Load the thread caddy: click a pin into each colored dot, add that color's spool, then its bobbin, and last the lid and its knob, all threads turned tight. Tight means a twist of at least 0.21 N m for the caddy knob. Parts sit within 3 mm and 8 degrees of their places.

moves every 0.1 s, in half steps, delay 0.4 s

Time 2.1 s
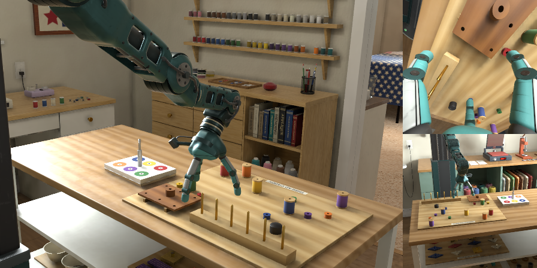C516 R504620541500600500565500576148t500416653i573542653m427542653e480537505

hold
R501498502500506500500t500506500i495497500m505497500
R504496502500516500500t500512500i490494500m510494500
R507494502499526498500i490494500m510494500
R508494501499532498500t500509500i491495500m509495500
R510492499499536498500t500506500i491495500m509495500
R510492499497538500500t500505500i491495500m509495500
R508492501497538500500t500505500i491495500m509495500
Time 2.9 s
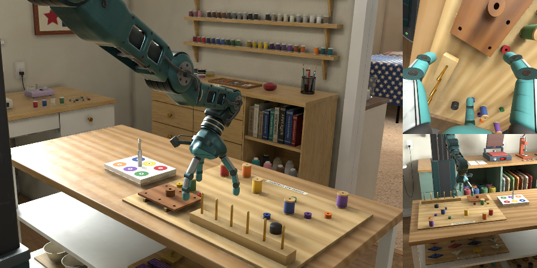C516 R505619541501600500573500568131t500426653i564537653m436537653e481536504

R508490501497538500500t500507500i491495500m509495500
R510492499497538500500t500508500i490495500m510495500
R509492498496538501500t500508500i490494500m510494500
R506490498496538501500t500508500i490494500m510494500
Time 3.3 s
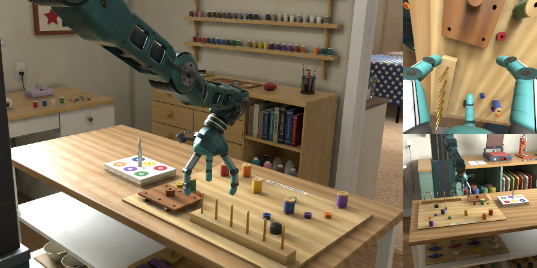C516 R507617541501600497589500546111t500433653i554531653m446531653e483536503

R506490498494538499500t500508500i490494500m510494500
R506492498493538501500t500508500i490494500m510494500
R506492498494538502500t500508500i489494500m511494500
R505492496494536502500t500511500i489494500m511494500
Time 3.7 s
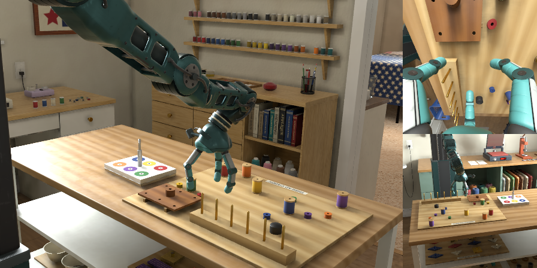C516 R508615541499600494599502515085t500444653i541524653m459524653e485538500

R503492495493536501500t500512500i489494500m511494500
R501492494493538501500t500512500i489493500m511493500
R501494494493538501500t500513500i489493500m511493500
R499494493492538499500t500513499i490494499m510494499
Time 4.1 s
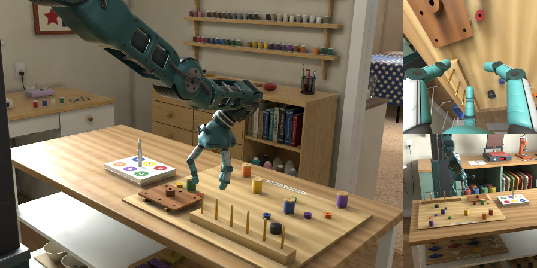C516 R509613540496599490599503490063t500453653i531518653m469518653e486539498

R499494496492538499500t500513499i494497499m506497499
R495496494494538499500t500513500i496498500m504498500
R495498491495538497500t500504500i498499499m502499499
R492500491495538497500t500506497i488493495m512493495
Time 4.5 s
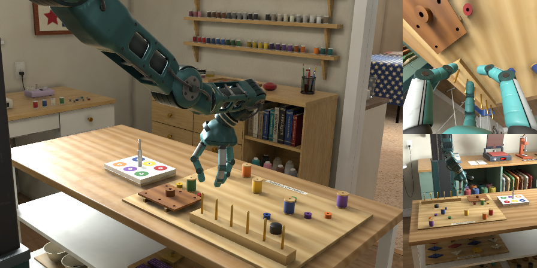C516 R509612539493599485593501463033t500469653i519511653m481511653e485543494

R492498491495538497500t500502500i499499500m501499500
R490500488496536495500t500506499i495497498m505497498
R487502487499538493500t500513495i488493492m512493492
R486502486501538492500t500500501i504502502m496502502
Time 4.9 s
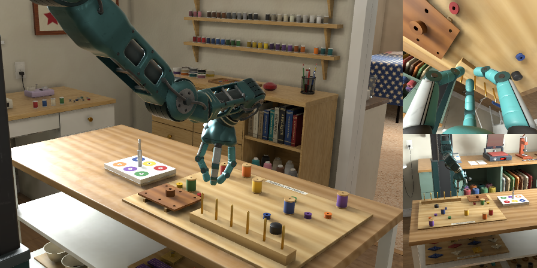C516 R508611537489598483578498438018t500479652i513508652m487508652e482550489

R487500485501536492500t500498502i506504503m494504503
R487500482502536490500
R487500482504536489500
R486500480507536489500
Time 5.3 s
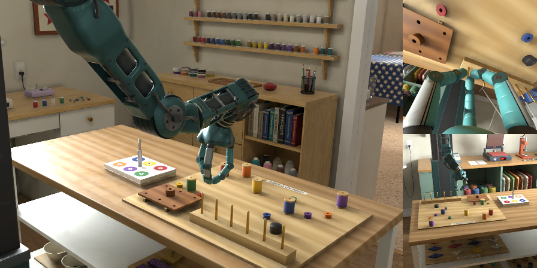C516 R506611535489598485558494419001t500489649i507504648m493504648e475558482

R488500479509536489500
R489500478509532489500
R492498481508528491500
R496498485508522494500
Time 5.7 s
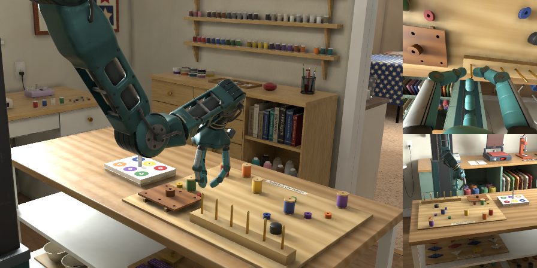C516 R503611531494599491533493406016t500483653i514508652m486508652e467565474

R498500488506516495500
R499500493505510496500
R499500498502504499500
R500500500
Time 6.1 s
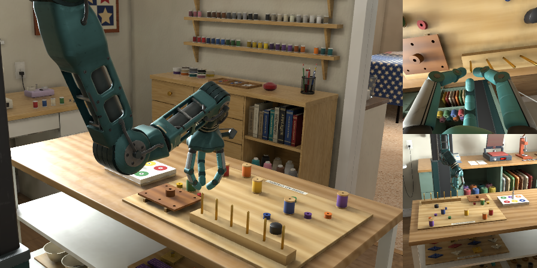C516 R501611527499600498512498401017t500483653i514508652m486508652e459570466

hold
hold
R500508500
R500520500
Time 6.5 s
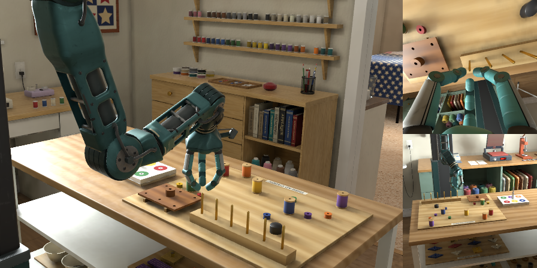C516 R501611526500600500507500400017t500483653i514508652m486508652e457571464

R498526501
R498526501
R498522501
R499518498t500501500
R500510500t500505500i496498500m504498500
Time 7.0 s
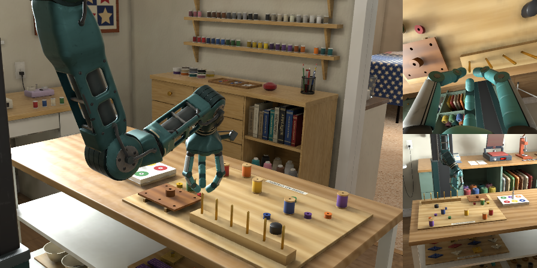C516 R501613526500600500507500400017t500483653i514508652m486508652e456571464

R500504500500498500500t500505500
Rt500505500
R500500500500500500500t500505500i496498500m504498500
Rt500505500i496498500m504498500
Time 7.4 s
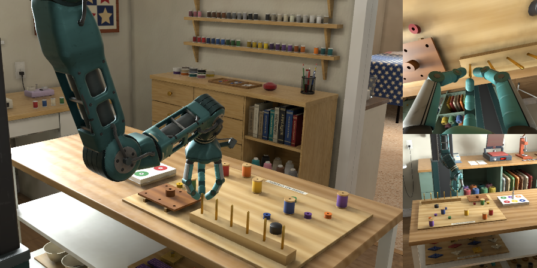C516 R501618527500600500508500400016t500484653i514508652m486508652e456571463

Rt500505500i496498500m504498500
R500496500t500501499i499499499m501499499
R500494500t500507496i491495494m509495494
R500484500t500513492i484491489m516491489
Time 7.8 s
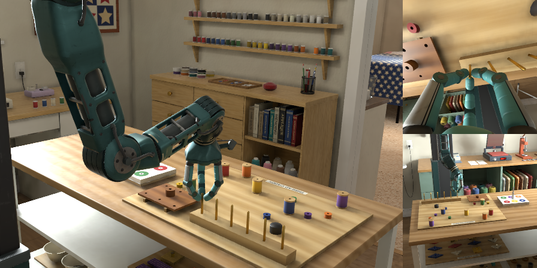C516 R501618527500600500508500400005t500490653i510506653m490506653e456571463

R500472500t500516490i480489486m520489486
R500458500
R502448499
R500442500t500514492
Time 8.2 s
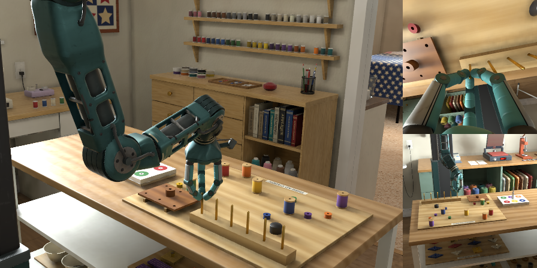C516 R501617527500600500508500400002t500492652i508505652m492505652e456571463

R500440500
R500454500
R500480500
hold
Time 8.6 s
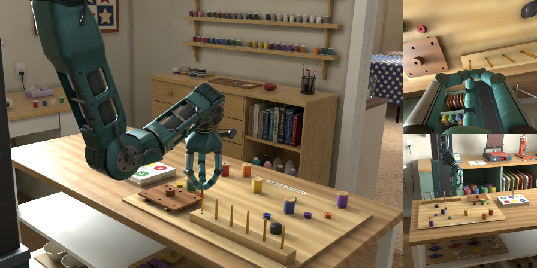C516 R501608526500600500508500400000t500493651i508504652m492505652e458570465

hold
B500500501
B498500509
B494500523
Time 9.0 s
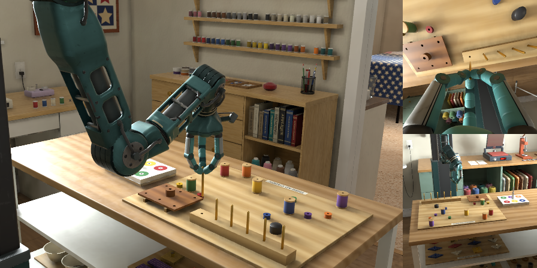C516 R501600527500600500508500400000t500493652i508504652m492505652e459570467

B489500540
R494498499 B485499553
B483499563
B482499569
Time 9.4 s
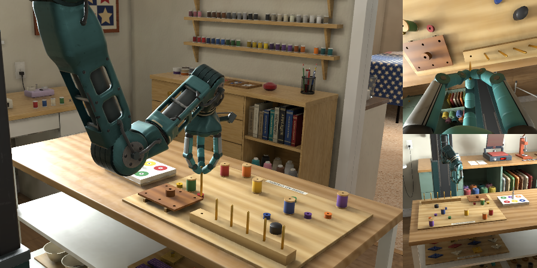C516 R496600529500600500512500401000t500493652i508504652m492505652e458570467

R500500500 B481499572
B480499571
B482499566
B484499558
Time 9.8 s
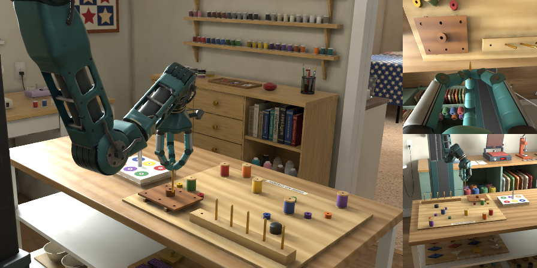C516 R474600533500600500528500404000t500493652i508504652m492505652e447570466

B487499547
R502500501 B491500533
B495500518
R507502503 B502500502
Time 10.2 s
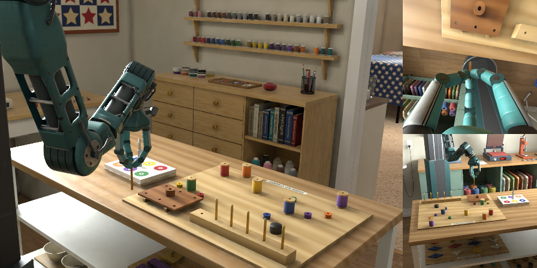C516 R449600535500600500547500412000t500493652i508504652m492505652e435570463

R504502501 B515500489
B531499478
R502504508 B544499469
B553498464
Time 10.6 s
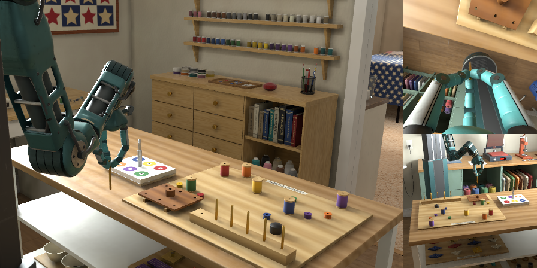C516 R441600534500600500553500415000t500493652i508504652m492505652e431570462

R505504509 B557498461
B556498462
B550498467
B539499474
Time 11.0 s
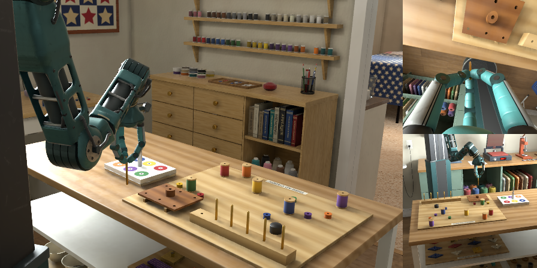C516 R455600548500600500545500411000t500493652i508504652m492505652e440570477

B525499484
hold
hold
R495496494
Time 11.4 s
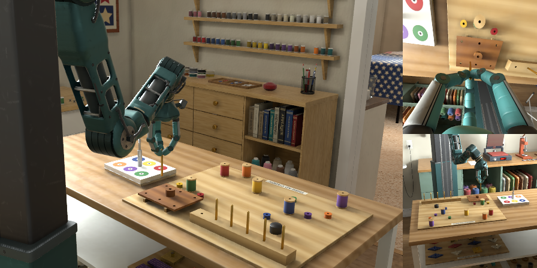C516 R476601565500600500536500407000t500493652i508504652m492505652e452570495

hold
hold
Ri481490487m520490486
Ri481490487m520490486
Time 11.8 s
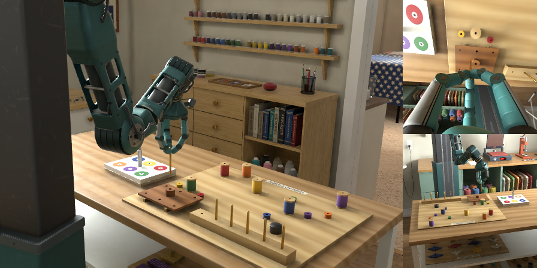C516 R477600566500600500535500406000t500493652i508504652m492505652e454570497

Ri481490487m520490486
Ri481490487m520490487
Ri480490487m520490487
R498498505i480490487m520490487
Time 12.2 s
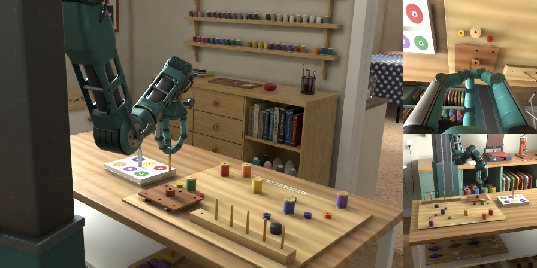C516 R478601567500600500535500406000t500493652i508504652m492504651e454570497

R486494524500498500500i480490487m520490487
R471490544500496500500i481491487m520490486
R452496565500494500500i481491487m520490486
R439506580500492500500i481491487m520490486
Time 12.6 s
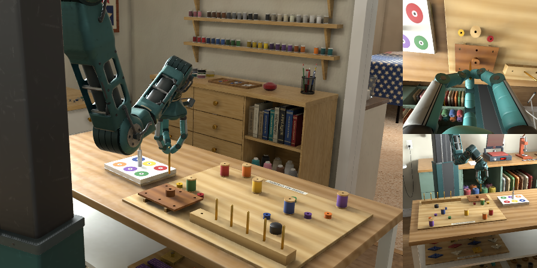C516 R477600566500600500535500406000t500493652i508504652m492504652e454570497

R433516585500492500500i481491487m520490487
R435518584502494499500i481491487m520490487
R441516574502496499500i481491487m520490487
R449516562i481491487m520490486
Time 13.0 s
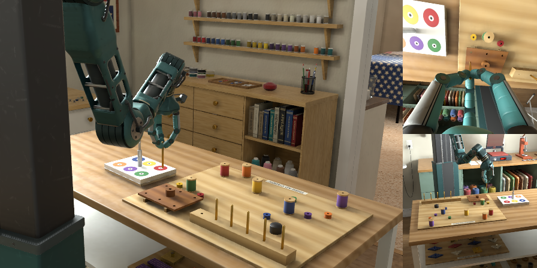C516 R468600579500600500539500408000t500493652i508504652m492504652e453566506

R461516546503498501500i481491487m520490486
R475514528i481491487m520490486
R488508512i480491487m520490486
R497502503i480491487m520490486
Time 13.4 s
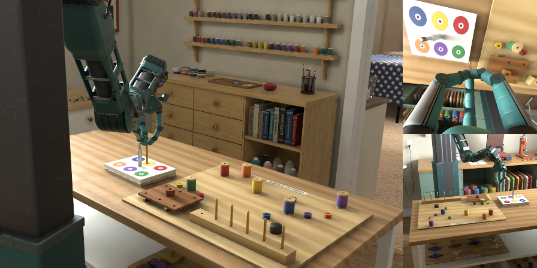C516 R455603596501600499542499409000t500493652i508504652m492504652e449561517

Ri480491487m520490486
Ri480491487m520490486
R500502500i480491487m520490486
R502514504i480491487m520490486
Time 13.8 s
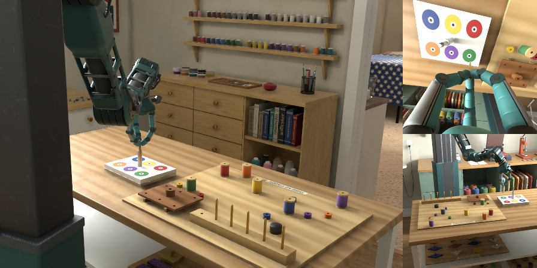C516 R452605600501600500543500410000t500493652i508504652m492504652e448560519

R503526507i480491487m520490486
R504530509i480491487m520490486
R501528508i480491487m520490486
R500522504i480491487m520490486
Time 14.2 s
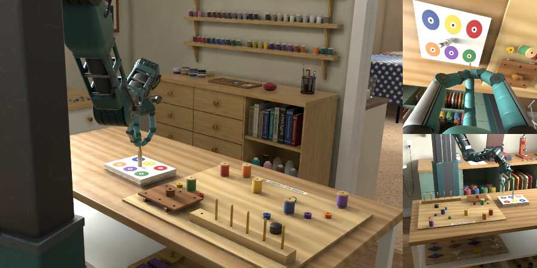C516 R452607600500600500543500410000t500493652i508504652m492504652e448560519

R500516500i480491487m520490486
R499514498i480491487m520490486
R499512498i480491487m520490486
R500508500i480491487m520490486
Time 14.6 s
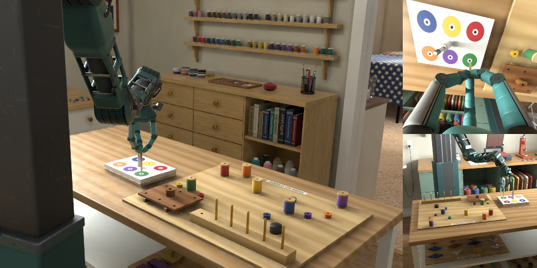C516 R452613601500600500543500410000t500493652i508504652m492504652e448559520

Ri480491487m520490486
Ri480491487m520490486
Ri480491487m520490487
Ri480491487m520490487
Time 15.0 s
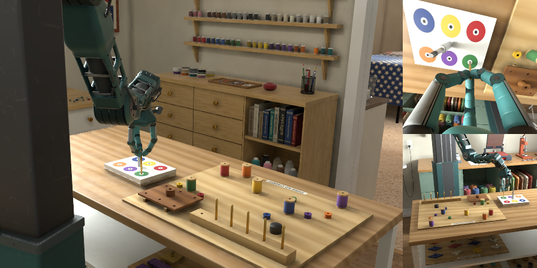C516 R452615601500600501543500410000t500493652i508504652m492504651e448560520

R500508500i480491487m520490486
R500514500i480491487m520490486
R500516500i480491487m520490486
R500518500i480491487m520490487
R500520500i480491487m520490487
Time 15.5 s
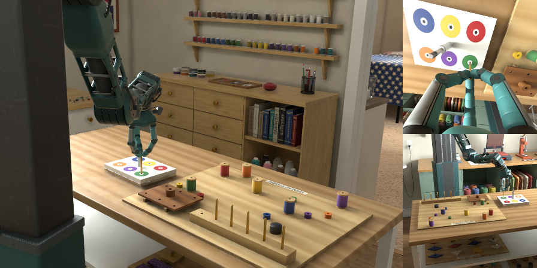C516 R452616601500600501543500410000t500493652i508504651m492504652e448560520

R500520500i480491487m520490487
R500518500i480491487m520490487
R501518497i480491487m520490487
Ri480491487m520490487
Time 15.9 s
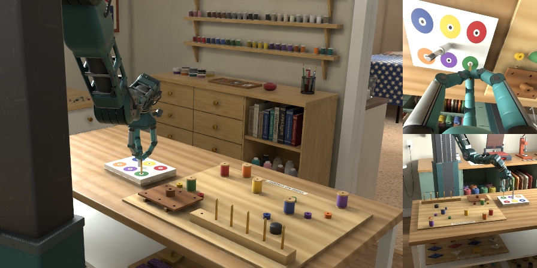C516 R452618602500600501543501410000t500493652i508504651m492504651e448559520

Ri480491487m520490487
Ri480491487m520490487
Ri480491487m520490487
Rt500510495i486494492m514493492
R500508496t500503499i496498498m504498498
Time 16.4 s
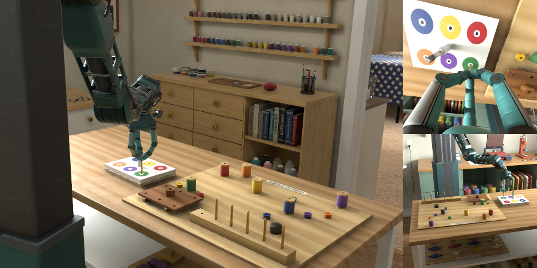C516 R453618602500600502543501410000t500493652i507504651m492504651e448559521

R500500496t500499500i501500500m499500500
R499498498t500499500
R502492499t500498499i501501499m499501499
R505472496t500498499i502501499m498501499
R511454486500504500500t500495500i504502500m496502500
R532452464500510500500t500494500m495503501
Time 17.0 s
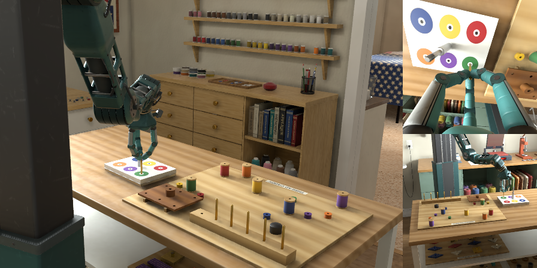C516 R453618601500600501543501410003t500491652i509505652m491505652e448560520

R554462443500516500500i504502501m496502501
R566480427500520500500
R570494421498524501500
R569500419497524499500t500500501
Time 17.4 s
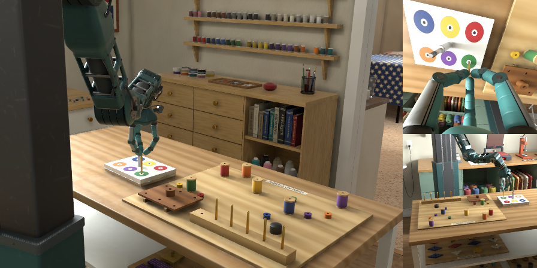C516 R454611599500600501541500409010t500488652i511507651m488507651e449561517

R567502420499524498500
R564502417500526500500
R563502415498528501500
R560502414498528501500
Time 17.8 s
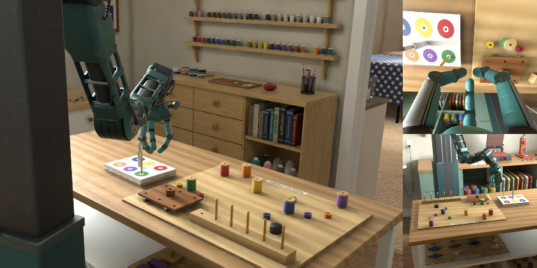C516 R468607584500600501526501403017t500484652i514508652m486508652e452567504

R560502414497530499500
R559502412497530499500
R557502411499532498500
R554502410500532500500
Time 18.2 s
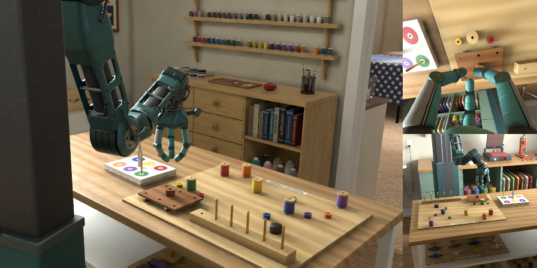C516 R482607565500600501506501400017t500484653i514508652m486508652e451571492

R552502411498534501500
R552502411497534499500
R548502415497534499500
R540504423499530498500
